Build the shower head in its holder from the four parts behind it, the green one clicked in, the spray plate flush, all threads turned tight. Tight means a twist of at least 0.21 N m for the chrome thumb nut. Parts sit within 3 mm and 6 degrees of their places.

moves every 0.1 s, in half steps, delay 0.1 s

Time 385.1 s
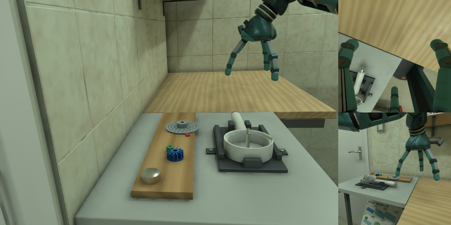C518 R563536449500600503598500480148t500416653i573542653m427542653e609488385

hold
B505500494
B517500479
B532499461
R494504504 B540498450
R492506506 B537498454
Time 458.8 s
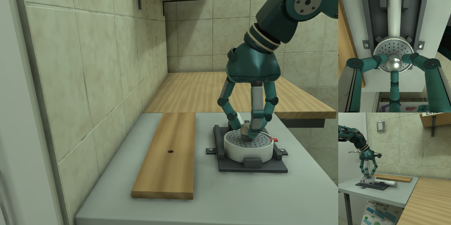C518 R535549370501600500590499456035t500473652i522513652m478513652e617486354

R502502501499500502500t500505500m503498500
R502502501498546499500t500501499i499499499
R502502501500576500500t500505498i494496497m506496497
R500502500501598498500t500509496i489494495m511494495
R500500500501612498500t500510496
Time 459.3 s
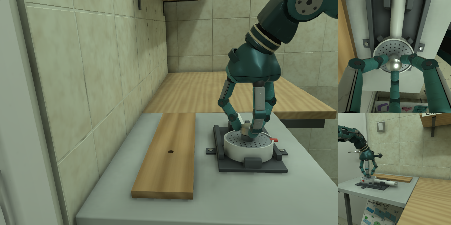C518 R535549370500600499575500434028t500477652i518510652m481511652e613487355

R498500499500622500500t500510496i489494495m511493495
R498500499502624501500
R500500500500624500500
R500498500500622500500i490494495
R499498502501592498500t500504499i495497498m505497498
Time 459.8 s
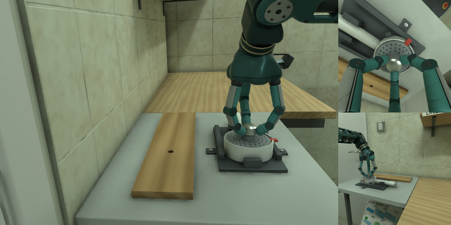C518 R535550370499600500476499403026t500478652i517510651m481511652e596485355

R501496503501544498500t500499500i500500501m500500501
R502498501499480497500i501500500m499501500
R502498501498422499500t500498500i501501500m499501500
R502498501500388500500t500498500i502501499m498501499
R502498501500376500500
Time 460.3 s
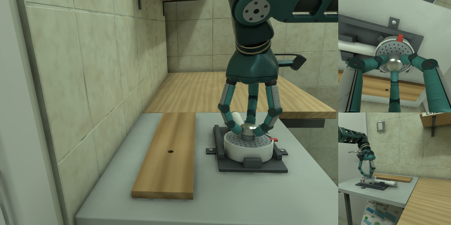C518 R535549370500600499481499402031t500476652i520511652m479512652e600486355

R500500500500376500500
R500500500499376502500
R500500500499384502500
R500498500501396504500t500499500i502501501
R500498500501408504500t500502500i500500501m500500501
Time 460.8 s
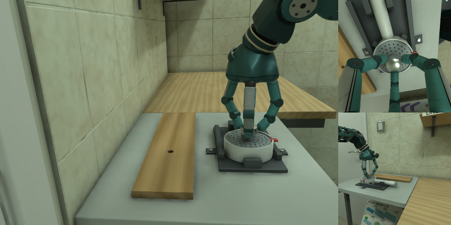C518 R536549370502600499571498430034t500474652i521512651m478513652e613487355

R499500502499442502500t500504500i497498501m503499501
R497502501499482502500
R500504500500528500500t500499500m504498500
R501502498500566500500t500503499i496498498m504498498
R500500500500590500500t500507497i493496496m507496496
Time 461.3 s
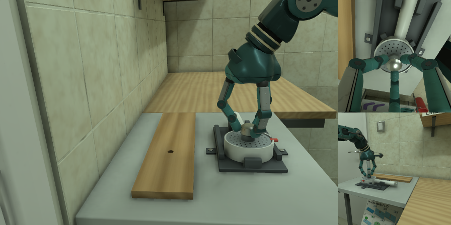C518 R536550370501600500588499453030t500475653i519511653m480511653e616487355

R500500500500608500500t500512495i489493493m511494494
R497500501500620500500i489493494m511493494
R497500501500624500500
R498498499501622498500
R500498500501624498500
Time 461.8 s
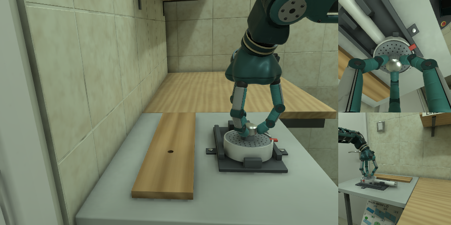C518 R535550370499600499507499400026t500477652i517510651m481511651e601486355

R500498500501608498500t500507498i493496497m507496497
R501496503501564498500t500502499i498499499m502499499
R502496501500508500500t500499500i501500500m499500500
R502498501498444499500t500498500i501501500m499501500
R502498501498398499500t500498500i501501500m498501500
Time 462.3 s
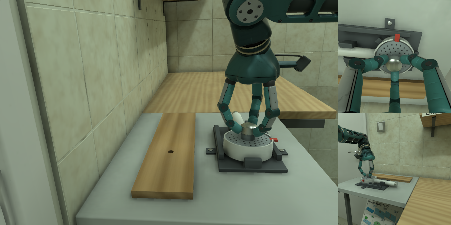C518 R535549370499600500455500411029t500476652i519511652m480512652e595485355

R502498501500378500500
R502500501502374501500
R501500498499376502500
R500500500499380502500
R500500500499390502500i502501500
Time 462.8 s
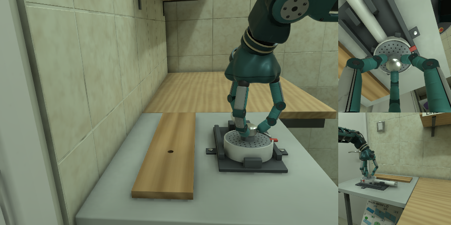C518 R535549370501600499557499418032t500474652i520511652m478512652e612487355

R500500500501402503500i503502500m499500500
R497500501501428504500i498499501m503498501
R499502502499464502500
R500502500500510500500t500499500
R500502500500554500500t500503500i497498499m502499499
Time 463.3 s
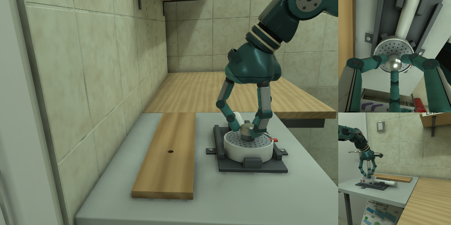C518 R535549370500600500594500466031t500474652i519511653m480511653e617486354

R500500500500582500500t500506498i494496496m507496496
R500500500500600500500t500510497i489494494m511494494
R500500500500614500500t500510496i489494494m511494494
R498498499500622500500t500510496i489494494m512493494
R497498501500624500500
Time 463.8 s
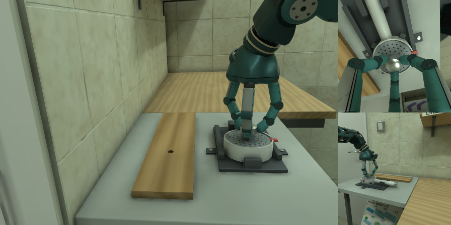C518 R536550370500600499548499412027t500476652i517510651m482511651e610487355

R499500502501624498500
R499500502501622498500
R501498503501584498500
R501498503501536498500
R504500501498508499500
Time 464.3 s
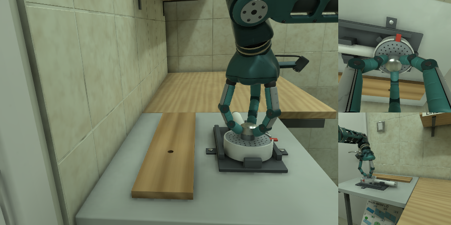C518 R535550370499600501451500413026t500477652i517510651m482511651e593485355

R504500501
hold
hold
R501500503t500508497i490495496m510495495
R501498503500492500500t500503499i496498499m504498499
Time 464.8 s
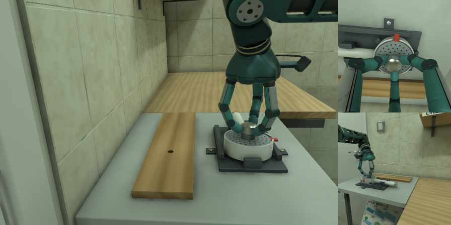C518 R535549370500600500447500415026t500477652i517510651m482510651e592485355

R502498501500450500500t500499500i501500500m499500500
R502500501498404499500t500499500
R502500501498380499500t500498500i501501500m499501500
R502500501500374500500m499501500
R503500499499374502500i500500499
